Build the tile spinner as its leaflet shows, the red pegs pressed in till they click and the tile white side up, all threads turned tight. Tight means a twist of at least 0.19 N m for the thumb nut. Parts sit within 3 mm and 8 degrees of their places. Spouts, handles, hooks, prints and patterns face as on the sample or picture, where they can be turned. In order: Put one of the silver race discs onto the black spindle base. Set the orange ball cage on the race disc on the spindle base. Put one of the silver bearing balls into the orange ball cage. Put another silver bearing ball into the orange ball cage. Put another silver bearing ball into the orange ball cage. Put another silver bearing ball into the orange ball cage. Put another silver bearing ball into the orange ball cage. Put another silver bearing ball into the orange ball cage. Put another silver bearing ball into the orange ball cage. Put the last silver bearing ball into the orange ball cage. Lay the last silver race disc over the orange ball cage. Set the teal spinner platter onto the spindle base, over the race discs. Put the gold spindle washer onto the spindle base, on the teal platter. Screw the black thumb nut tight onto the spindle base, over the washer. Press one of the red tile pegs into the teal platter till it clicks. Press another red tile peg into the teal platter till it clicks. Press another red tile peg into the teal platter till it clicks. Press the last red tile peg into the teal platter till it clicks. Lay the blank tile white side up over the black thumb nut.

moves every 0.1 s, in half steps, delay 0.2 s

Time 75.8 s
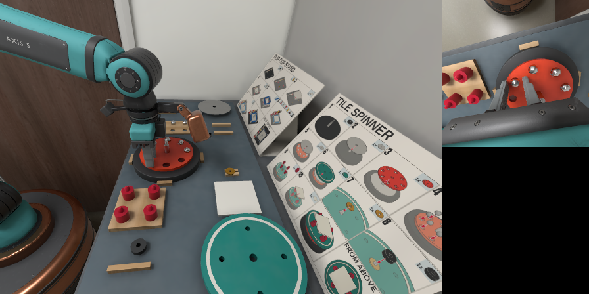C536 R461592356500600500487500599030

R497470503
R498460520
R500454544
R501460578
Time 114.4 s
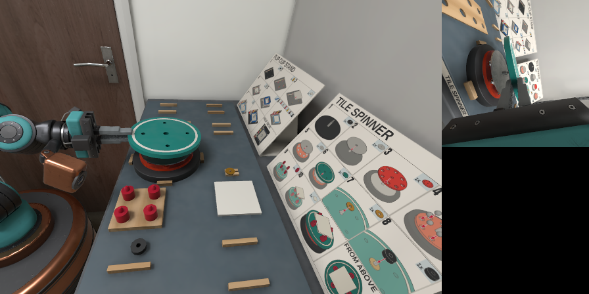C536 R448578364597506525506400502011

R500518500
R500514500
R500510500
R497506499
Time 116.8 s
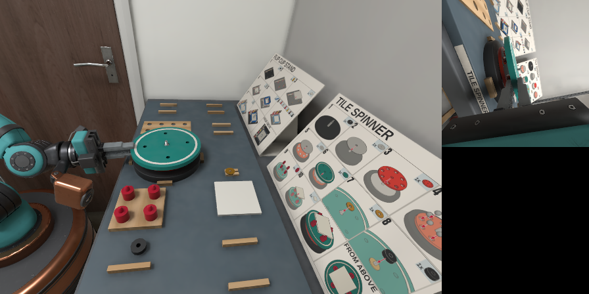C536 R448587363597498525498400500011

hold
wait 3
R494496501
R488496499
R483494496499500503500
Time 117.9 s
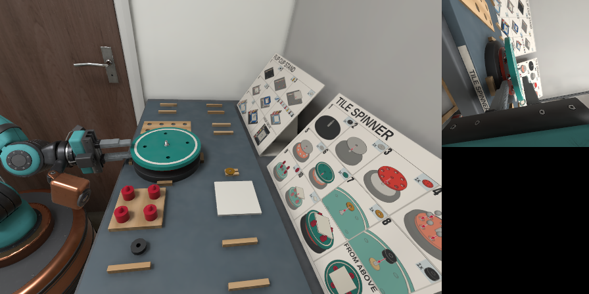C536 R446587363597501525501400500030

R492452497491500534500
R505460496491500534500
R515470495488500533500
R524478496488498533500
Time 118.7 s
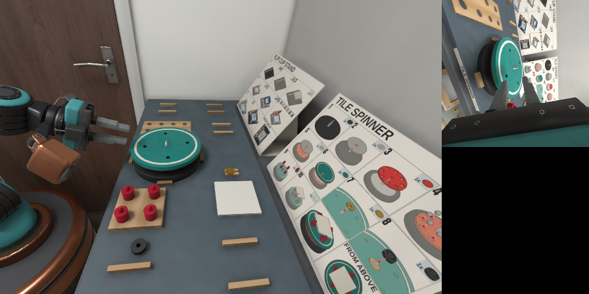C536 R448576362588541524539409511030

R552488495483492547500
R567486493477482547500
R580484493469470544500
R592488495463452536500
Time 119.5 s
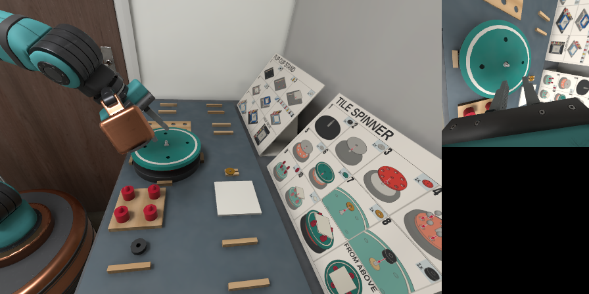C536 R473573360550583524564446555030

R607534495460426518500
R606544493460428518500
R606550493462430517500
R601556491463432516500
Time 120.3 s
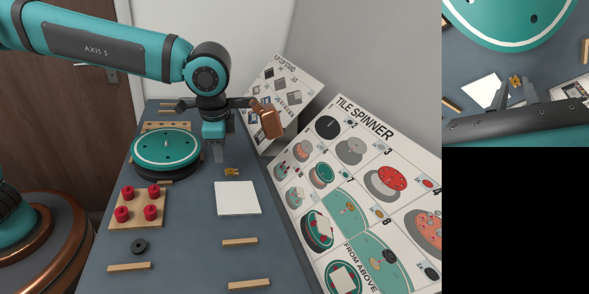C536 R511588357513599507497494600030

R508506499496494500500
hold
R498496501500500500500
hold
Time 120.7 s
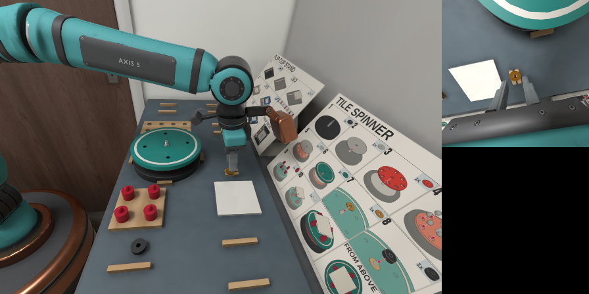C536 R515592357511599501487500599030

hold
R496506502500500500508
R496516502
R496526502
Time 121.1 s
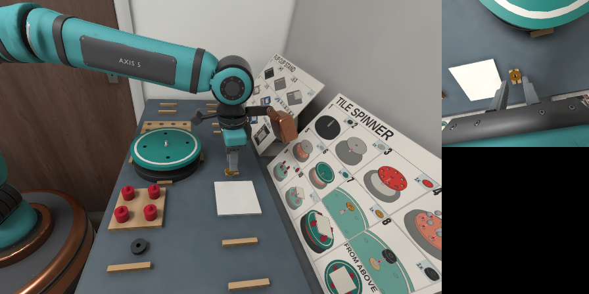C536 R516592357510599502487500599031

R498528501
R498522501
R498516501
hold
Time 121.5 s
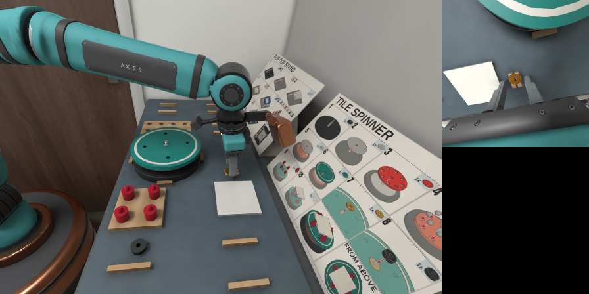C536 R515597357510599502487500599038

hold
hold
R498496501500500500480
hold
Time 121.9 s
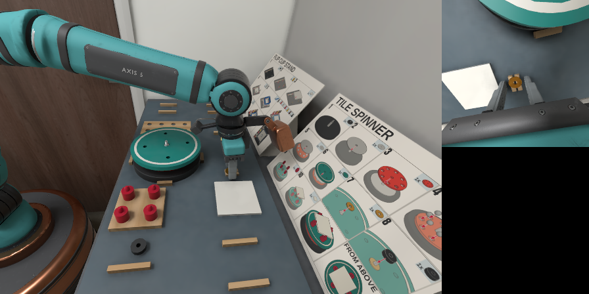C536 R515599357510599502487500599038

hold
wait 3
R497492499
R497478499
R498458501
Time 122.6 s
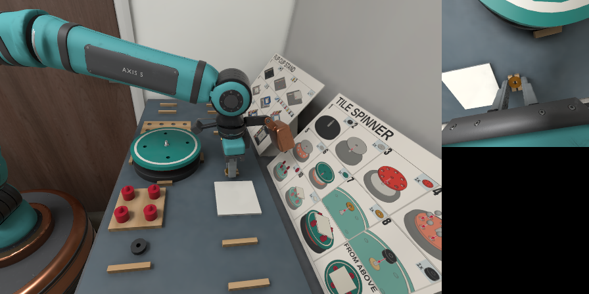C536 R516598357510599502487500599025

R496434502
R493418503
R472412506
R445418513
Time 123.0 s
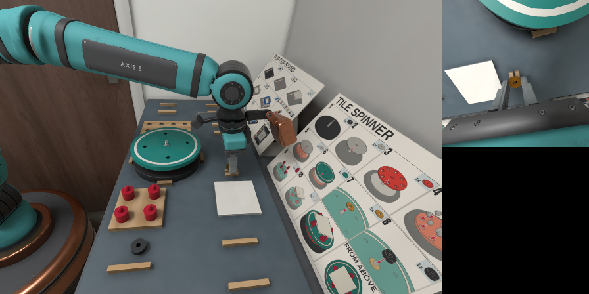C536 R515591357510599502487500599025

R403438523
R369460531
R348482536
R341494537
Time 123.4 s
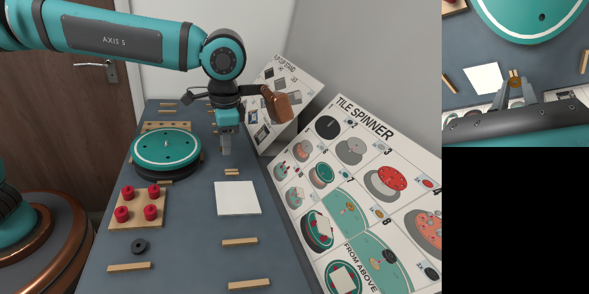C536 R505578360510599502487500599025

R353506534
R377514528
R415520520
R451522513
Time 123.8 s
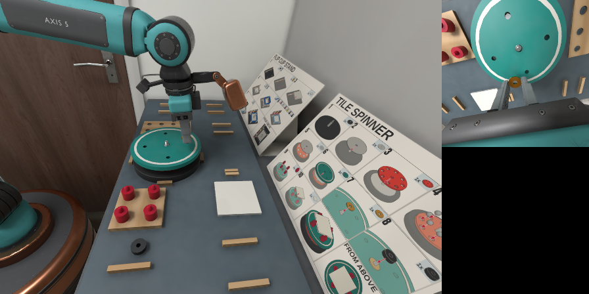C536 R478578366511599501487500599025

R476516506
R490510502
hold
hold
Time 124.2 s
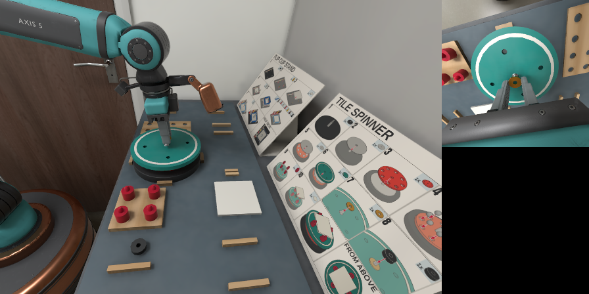C536 R470582368510599502487500599025

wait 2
R498498501
hold
R500500500
R500502500
R498506501
R498508501
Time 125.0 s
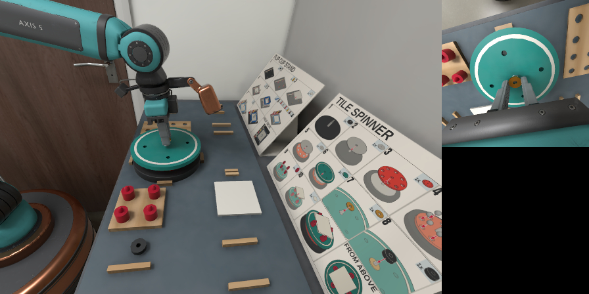C536 R470583368510599502487500599025

R496508502
R498508501
R498508501
R498506501
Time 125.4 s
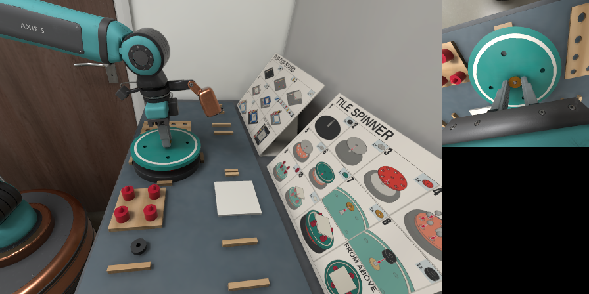C536 R470585368510599502487500599025

hold
hold
R498498501
hold
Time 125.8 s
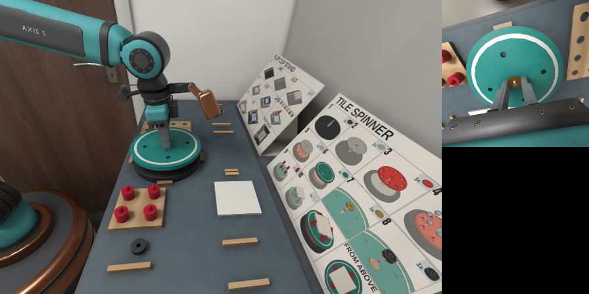C536 R470586368510599502487500599025

hold
R498498501499500498520
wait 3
R498494501
R498490501
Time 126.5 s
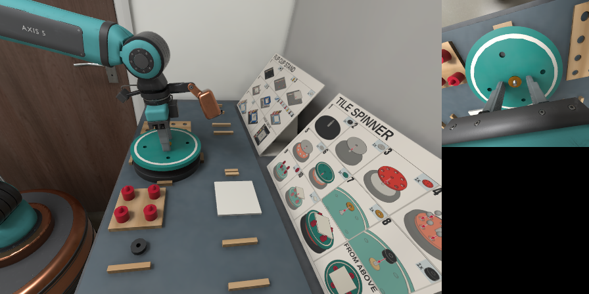C536 R470586368511599501487500599045

R497478499
R496466495500496500500
R497456477500486500500
R497456449499470503500
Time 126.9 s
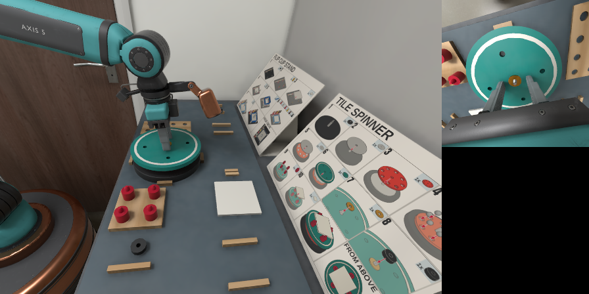C536 R470584368511599501487500599045

R497470414497450503500
R498488381495430504500
R497508357495414504500
R497520344493406505500
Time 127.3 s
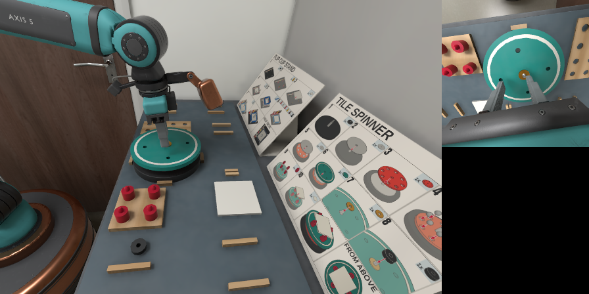C536 R470577358509600502466501594045

R498528340493404505500
R498534340493404505500
R497540344493406505500
R497544353493412505500
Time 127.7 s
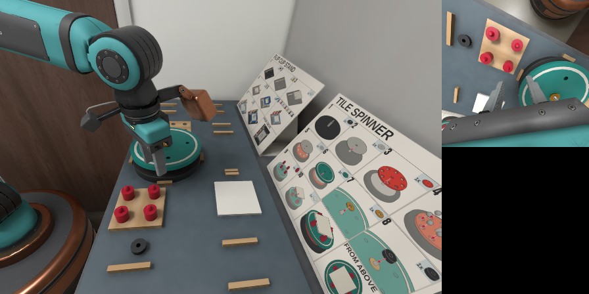C536 R470581330504600503421502561045

R497540379493428503500
R498532411495448502500
R497518449496468502500
R499508477
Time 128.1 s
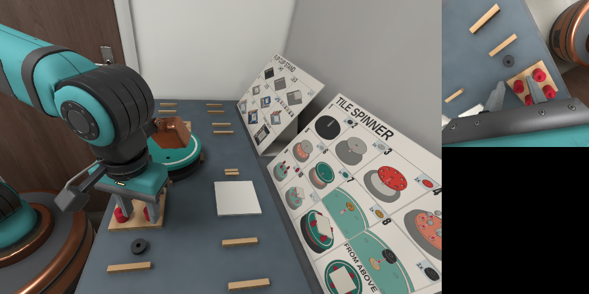C536 R469589306501600502401501514045

hold
hold
hold
R496508502
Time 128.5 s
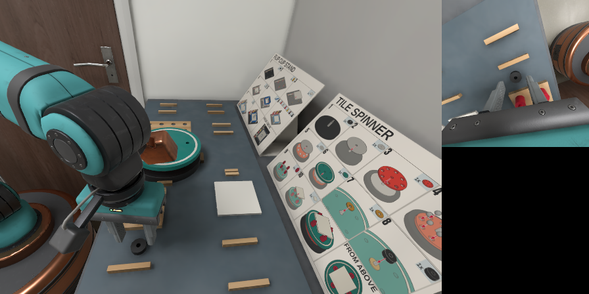C536 R469591301500600501400500504045

R496520502
R496532502
R498534501
R496530502
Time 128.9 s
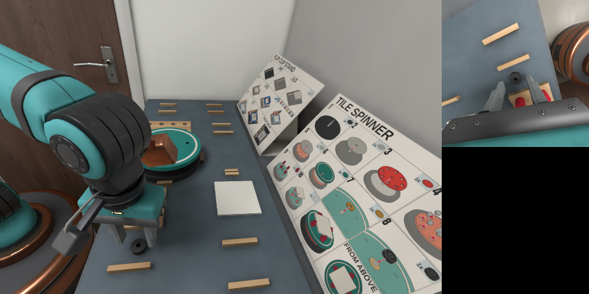C536 R469594301500600500400500505045

R498522501
hold
R498502501
hold
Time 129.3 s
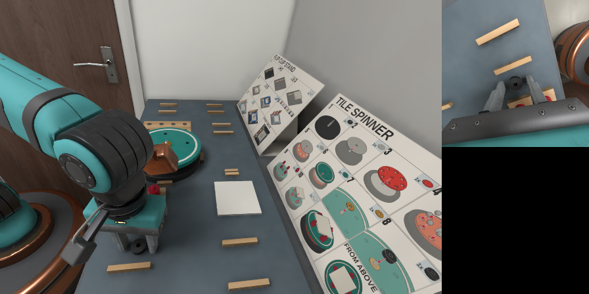C536 R469599301500600500400500505045

hold
R498498501500500500478
hold
hold
hold
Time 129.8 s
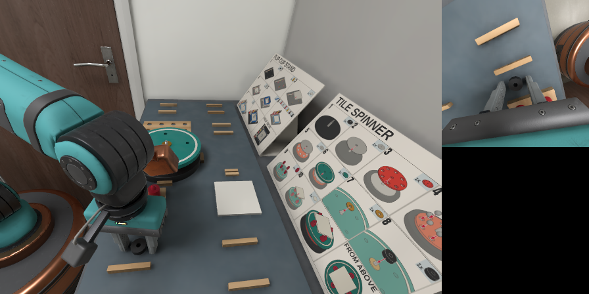C536 R469599301500600500400500505027

hold
R496496502
R496488502
R496474502
R498452501
R497432499
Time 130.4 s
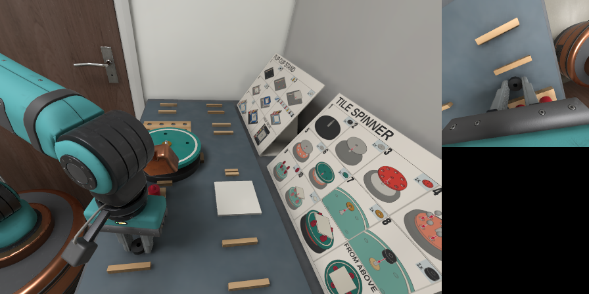C536 R469598301500600500400500505027

R498416505500498500500
R497410514500496500500
R497418543498484501500
R497434578498466501500
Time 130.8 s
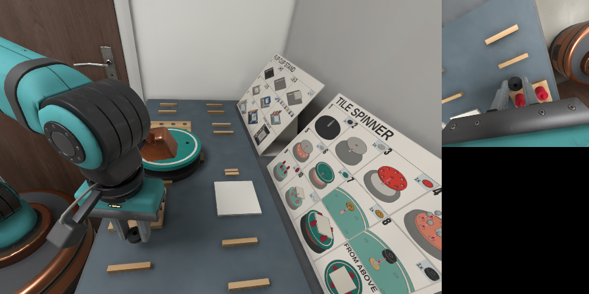C536 R469585302500600501400500504027

R496456615500440500500
R496474641502414499500
R496488657502394499500
R497494663500384500500
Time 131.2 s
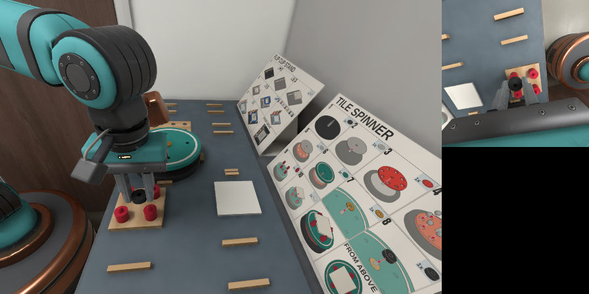C536 R469576319500600500404500473027

R496500665500384500500
R497500663502386499500
R496506650503400501500
R497512628503422501500
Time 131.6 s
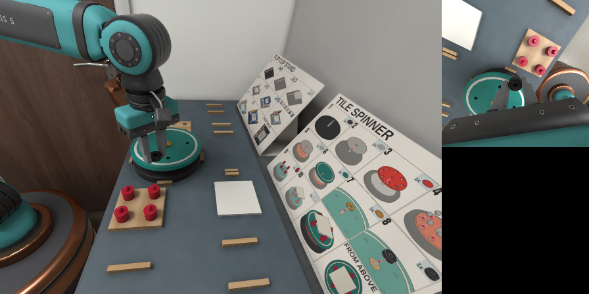C536 R469576348500600499445499417027

R498520595501452502500
R498520560502476499500
R496518530
R497512512
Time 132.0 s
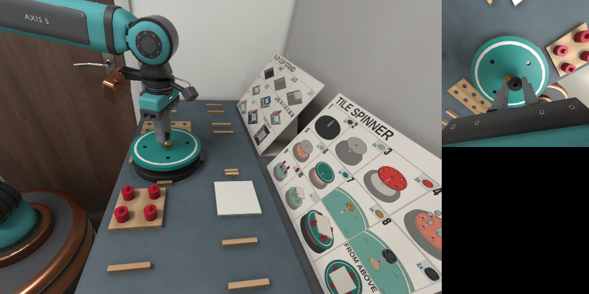C536 R469579366500600500479499402027

R497506503
hold
hold
hold
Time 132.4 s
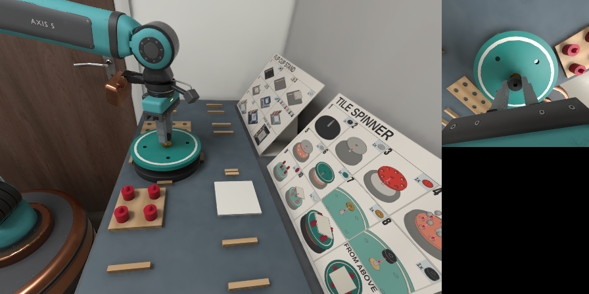C536 R469581368500600500480500402027

hold
R497498499
hold
R497500499
R497502499
R497506499
R497508499
R498508501
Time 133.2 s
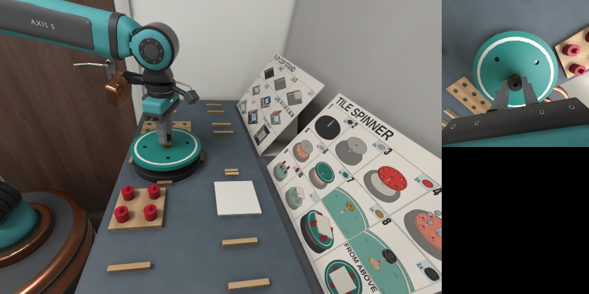C536 R469582368500600500480500402027

R498498501
hold
hold
hold
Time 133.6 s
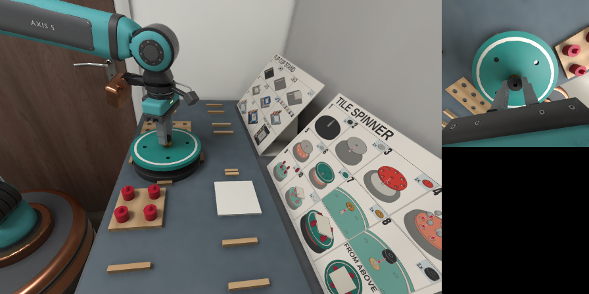C536 R469582367500600500480500402027

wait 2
R496498502498500501500
R498498501
R496500502
R496500502
hold
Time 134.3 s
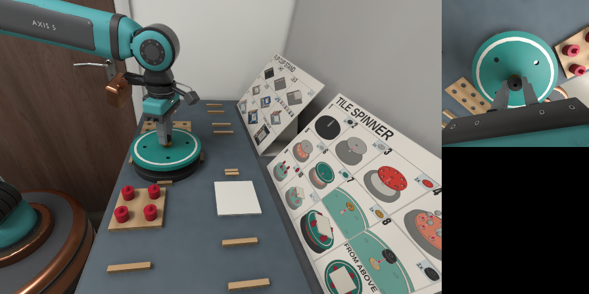C536 R469582368500600500480500402027

R496500500
hold
R497500499
hold
R500498500
R500500500
hold
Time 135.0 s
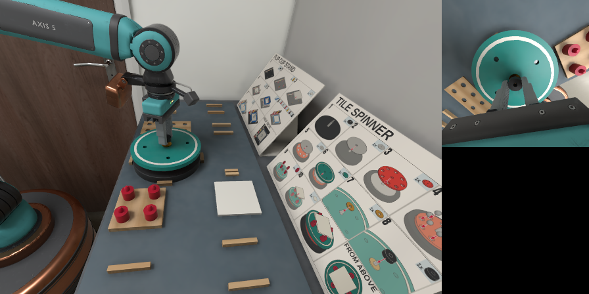C536 R469582368499600500480500402027

hold
R498502501
R498504501
R498506501
R498508501
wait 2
R497498499
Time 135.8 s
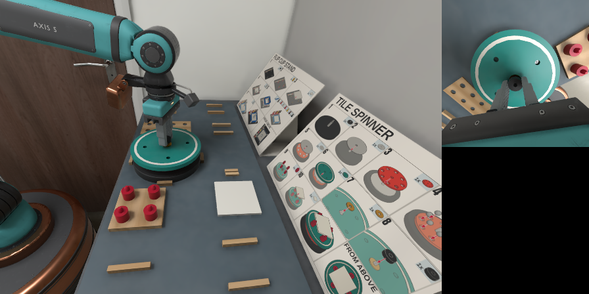C536 R469583368500600500480500402027

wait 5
R497498499500546500500
R497498499500592500500
R497498499500626500500
R497498499499632498500
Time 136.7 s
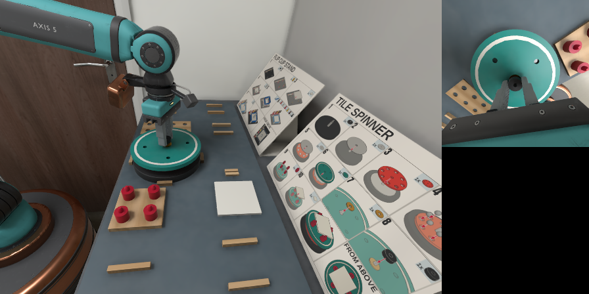C536 R469583368499600500458500409027

R497498499500632500500
R497498499500632500500
R497498499500632500500
R497498499498634501500
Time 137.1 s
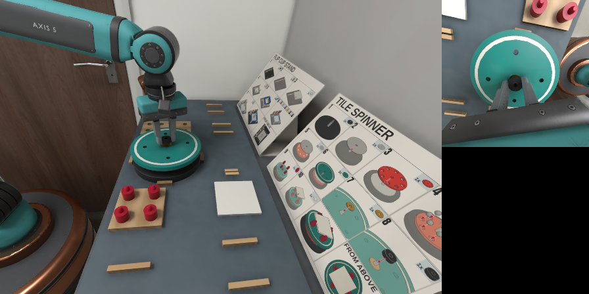C536 R469583368499600501405500468027

R497498499498634501500
R497498499498634501500
R497498499498632501500
R497498499498632501500
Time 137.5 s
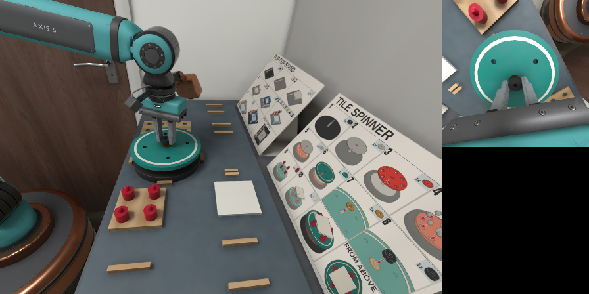C536 R469583368500600501412499547027

R497498499498632501500
R497498499500634500500
R497498499500632500500
R497498499500632500500
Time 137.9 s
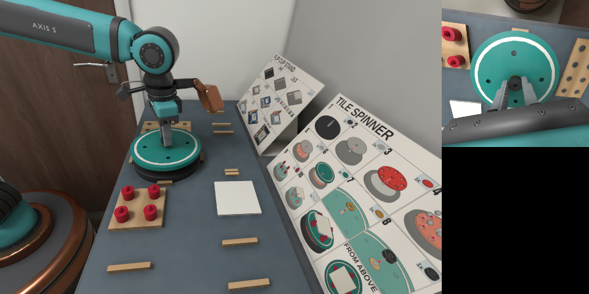C536 R469583368500600501474499596027

R497498499498632501500
R497498499498632501500
R498498501500632500500
R498498501500632500500
